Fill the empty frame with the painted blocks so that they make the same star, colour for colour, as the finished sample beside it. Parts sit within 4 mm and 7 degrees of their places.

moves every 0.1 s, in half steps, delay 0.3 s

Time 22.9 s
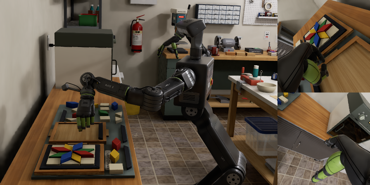C514 R554586828500600500400500508096t515488623i521606624m504606625r487607622l472604602e620590862 L442636609501600501498499600000t518463606i519444608m506457575r490460566l478461559e517599616

hold
L502498500
hold
L505490503t500507500i499493500
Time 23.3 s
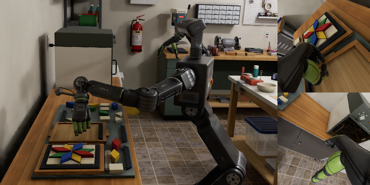C514 R554586828500600500400500508096t515488623i521606624m504606625r487607622l472604602e620589862 L439640608501600500492500600000t518463606i519444608m506457575r490460566l478461559e511602620

L511478506500502500500
L527474513500512500500t500506501i499494500
L548480523500528500500t500502500
L561486530500544502500t500501500
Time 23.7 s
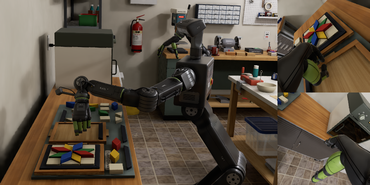C514 R554586828500600500400500508096t515488623i521606624m504606625r487607622l472604602e620589862 L439639608501600500492500600003t518466606i518440608m506457575r490460566l478461559e512601619

L568492535500556502500
L571494536500562500500
L567498535502566498500
L562500534502568498500
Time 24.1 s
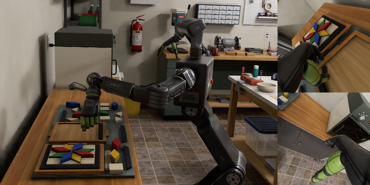C514 R554586828500600500400500508096t515488623i521606624m504606625r487607622l472604602e620589862 L449636613500600499516501599008t518470606i518436608m506457575r490460566l478461559e523596612

L562498534502570498500e604442491
L562498532502570500500
L560498533502568500500
L562502534502566500500
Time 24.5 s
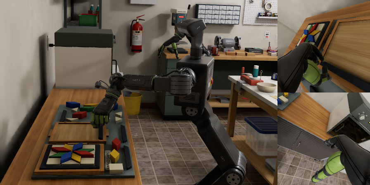C514 R554586828500600500400500508096t515488623i521606624m504606625r487607622l472604602e620589862 L464636620500600499561501579009t518470606i518436608m506457575r490460566l478461559e544580606

L564504534502564500500
L562512532500558500500
L553522528500550500500e561488516
L537528521502536500500e539496510
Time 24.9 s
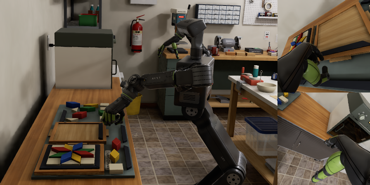C514 R554586828500600500400500508096t515488623i521606624m504606625r487607622l472604602e620589862 L477636627500600499592500540009t518470606i518436608m506457575r490460566l478461559e566571607

L519530512502520500500e515502503
L507524505500508498500e502502500
L500510502e498502498
hold
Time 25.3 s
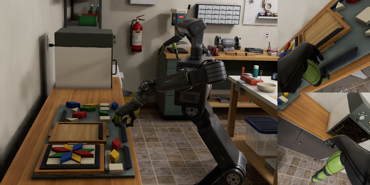C514 R555586828500600500400500508096t515488623i521606624m504606625r487607622l472604602e620589862 L488641633499600500600501509009t518470606i518436608m506457575r490460566l478461559e579567611

hold
L498500500
L496506501
L495516503500498500500
L495520505502496500500
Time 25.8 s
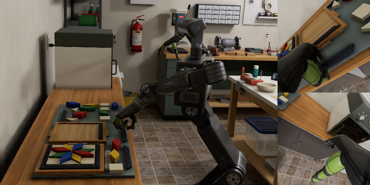C514 R554586828500600500400500508096t515488623i521606624m504606625r487607622l472604602e620589862 L488643633500600499600500507009t518470606i518436608m506457575r490460566l478461559e579568610

L497518505
L496512503
L498504500
hold
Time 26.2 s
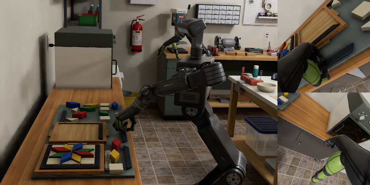C514 R554586828500600500400500508096t515488623i521606624m504606625r487607622l472604602e620589862 L488646634500600500600500508009t518470606i518436608m506457575r490460566l478461559e578569609

hold
hold
Lt500495500i501505500
hold
Li500505500
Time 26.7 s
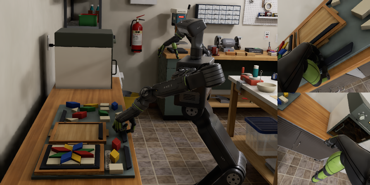C514 R554586828500600500400500508096t515488623i521606624m504606625r487607622l472604602e620589862 L488647634500600500600500509009t518470606i518436608m506457575r490460566l478461559e577570609

Lt500499499i500502499m500500499r500500499
Lt500498498i500503497m500500497r500500497l501500498
hold
Lt501496498i501504498m500500497r500500497l501500497
Lm500500497r500500497
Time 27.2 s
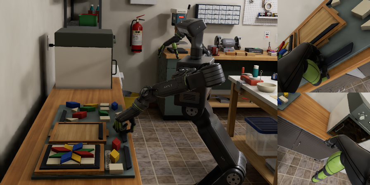C514 R554586828500600500400500508096t515488623i521606624m504606625r487607622l472604602e620589862 L488647634500600500600500509006t517468607i518438609m506457574r490460566l478461559e577570609

L498498500m500500497r500500497l500500498
L498494500
L498486500t500496499m500500497r500499498l500499498
L498476500
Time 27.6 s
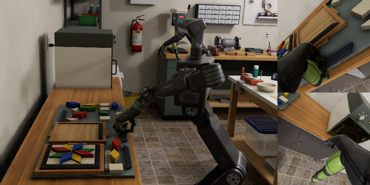C514 R554586828500600500400500508096t515488623i521606624m504606625r487607622l472604602e620589862 L488647634500600500600500509006t518468606i518438608m506457570r490460562l479460556e577570609

L489464496500492500500
L473454489500478500500t500496498m500499499r499499499
L455458479500460500500
L439472470498446500500
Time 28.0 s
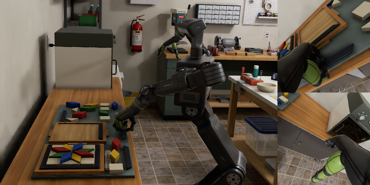C514 R554586828500600500400500508096t515488623i521606624m504606625r487607622l472604602e620589862 L488645634500600500600500509006t518468607i518439608m506457567r490459560l479460554e578569610

L430484466498438500500
L430494466500434500500
L434498467500432500500
L436498466498432500500
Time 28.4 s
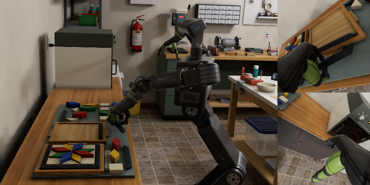C514 R555586828500600500400500508096t515488623i521606624m504606625r487607622l472604602e620589862 L479636629500600500594500535007t518468607i518439608m506456566r490459559l479459554e570570608

L436498466498432500500
L434500469498432500500
L434500467498432500500
L432500465498434500500
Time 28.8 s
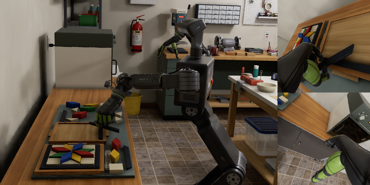C514 R554586828500600500400500508096t515488623i521606624m504606625r487607622l472604602e620589862 L465636621500600500566500575007t518468607i518439608m506456566r490459559l479459554e550578605

L433504465498440500500
L438508468498450500500
L450512476498464500500
L468514484498480500500e461516528
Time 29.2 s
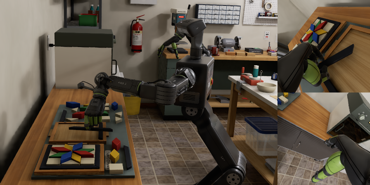C514 R554586828500600500400500508096t515488623i521606624m504606625r487607622l472604602e620589862 L451636614500600500521500598007t518468607i518439608m506456566r490459559l479459554e527593610

L486512491498492500500
L495504495498498500500
hold
hold
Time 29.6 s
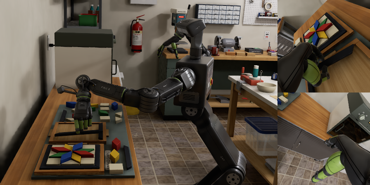C514 R554586828500600500400500508096t515488623i521606624m504606625r487607622l472604602e620589862 L440639608501600501493499600007t518468607i518439608m506456566r490459559l479459554e512602619

hold
L502498502
L502498502500500502500
L502500502502498510500
L502504502502498518500
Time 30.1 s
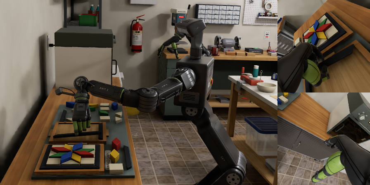C514 R554586828500600500400500508096t515488623i521606624m504606625r487607622l472604602e620589862 L439640608501600500492500600007t518468607i518439608m506456566r490459559l479459554e512602620

L504506501501498514500
L502506500501500506500
L500508500
L500510502
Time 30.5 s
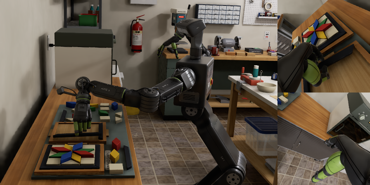C514 R554586828500600500400500508096t515488623i521606624m504606625r487607622l472604602e620589862 L439640608494600500491499600007t518468607i518439608m506456566r490459559l479459554e514601618

L500510502
L502510502
L504508499
L506504499
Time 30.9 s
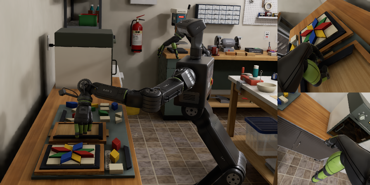C514 R554586828500600500400500508096t515488623i521606624m504606625r487607622l472604602e620589862 L439643608491600501491498600007t518468607i518439608m506456566r490459559l479459554e516601617

L504500499
L502500500
hold
hold
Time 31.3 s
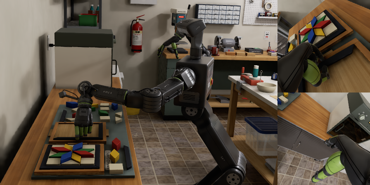C514 R554586828500600500400500508096t515488623i521606624m504606625r487607622l472604602e620589862 L439645608491600501491498600007t518468607i518439608m506456566r490459559l479459554e516601616

Lt500497498i500502499
Lt500499500i500501500
Lt500501500i500499500
Lt500502500i500498500
hold
Lm500500502r500500502l500500501
L500496502m500501505r500500503l500500503
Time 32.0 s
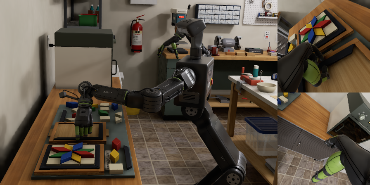C514 R554586828500600500400500508096t515488623i521606624m504606625r487607622l472604602e620589862 L439645608491600501491498600007t518469606i518438608m506456566r490459559l479459554e516601616

L500492502m500500506r500500503
L501486504m500500505r500500503
L495480515500502500500m500500503l500500502
L488480531500508500500r500500502
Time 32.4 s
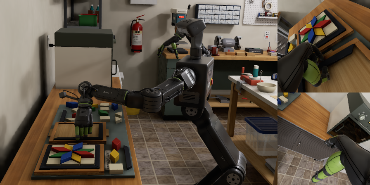C514 R554586828500600500400500508096t515488623i521606624m504606625r487607622l472604602e620589862 L439645608491600501491498600009t518470606i518436608m506456569r490459562l478459556e516601616

L480484553500520498500m500500501r500500502
L472488573500530498500
L466494585500542498500r500501501l501501501
L466498591500550498500r500501501
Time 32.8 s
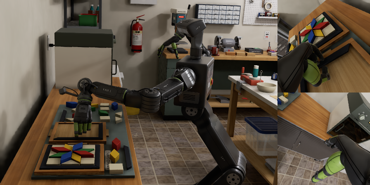C514 R554586828500600500400500508096t515488623i521606624m504606625r487607622l472604602e620589862 L438642612491600501495498600009t518470606i518436608m506456573r490459564l478459558e515602617

L466498591499554496500
L467496587498558498500l500501501
L468498584498560498500
L468498584498560498500e483502516
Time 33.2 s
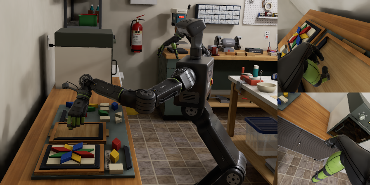C514 R554586828500600500400500508096t515488623i521606624m504606625r487607622l472604602e620589862 L430641630494600503528498596009t518470606i518436608m506456574r490460566l479460559e510604621

L468498584498558498500e481502518
L468498584498560498500e480504521
L466500585498560498500
L466498585498558498500
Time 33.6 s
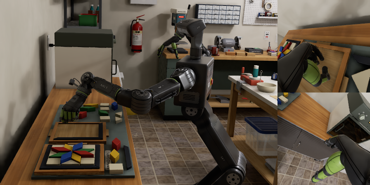C514 R554586828500600500400500508096t515488623i521606624m504606625r487607622l472604602e620589862 L423641649498600503566500575009t518470606i518436608m506456574r490460566l478461560e506606625

L467498588498554500500
L468500590498552500500
L471506586500544500500
L472512573500534500500
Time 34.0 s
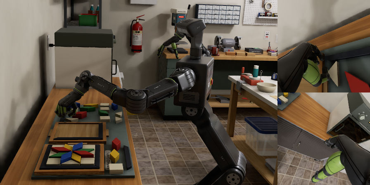C514 R554586828500600500400500508096t515488623i521606624m504606625r487607622l472604602e620589862 L415641667500600501592500540009t518470606i518436608m506456574r490460566l478461560e500607631

L481518549498520500500
L491520526500510502500
L498512511500504502500
hold
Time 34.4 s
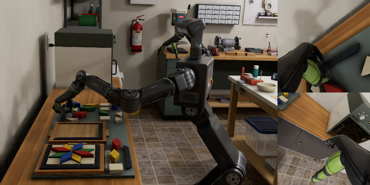C514 R554586828500600499400500508096t515488623i521606624m504606625r487607622l472604602e620589862 L409643684501600500599499511009t518470606i518436608m506456574r490460566l478461560e494610640

hold
hold
hold
hold
L504496497
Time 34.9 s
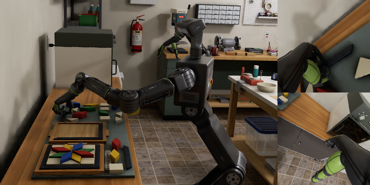C514 R554586828500600499400500508096t515488623i521606624m504606625r487607622l472604602e620589862 L408645687500600500600500508009t518470606i518436608m506456574r490460566l478461560e493611643

L505496497
hold
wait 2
L502502498
L501506496
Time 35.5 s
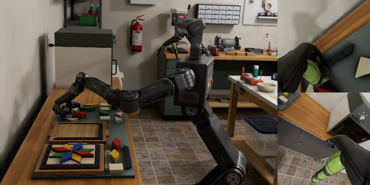C514 R554586828500600499400500508096t515488623i521606624m504606625r487607622l472604602e620589862 L408645686500600500600500508009t518470606i518436608m506456574r490460566l478461560e493611642

L501508496
L502506498
hold
hold
hold
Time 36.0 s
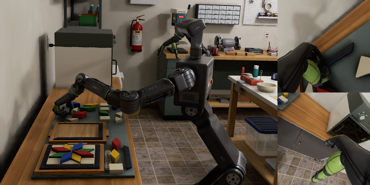C514 R554586828500600499400500508096t515488623i521606624m504606625r487607622l472604602e620589862 L408647686500600500600500508009t518470606i518436608m506456574r490460566l478461560e493611642

Lt500495500i500505500
hold
L502500500i501505500
Lt500499498i500502498
Lt500498498i500503497m500500497r500500497l501499498
